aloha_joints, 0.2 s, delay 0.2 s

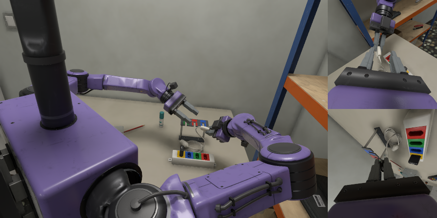R joints 100 28 62 76 -17 -35 -103, 637 -6 936, 24 75 -62, -77 -24 -59, 13. L joints 78 51 95 93 128 43 -102, 590 67 993, 24 -89 -39, -91 -7 -41, 45. Torso joints 728. Base. Camera -56 -405 1468, 62 62 -49, 73 -68 6
[1.363, 0.890, 1.653, 1.623, 2.227, 0.744, -1.779, 0.48, 1.741, 0.485, 1.076, 1.325, -0.301, -0.616, -1.793, 0.14, 0.728, 0.000, 0.000, 0.000]

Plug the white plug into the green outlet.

[1.256, 0.870, 1.699, 1.572, 2.255, 0.669, -1.917, 0.48, 1.710, 0.521, 1.099, 1.332, -0.212, -0.628, -1.717, 0.00, 0.728, 0.000, 0.000, 0.000]
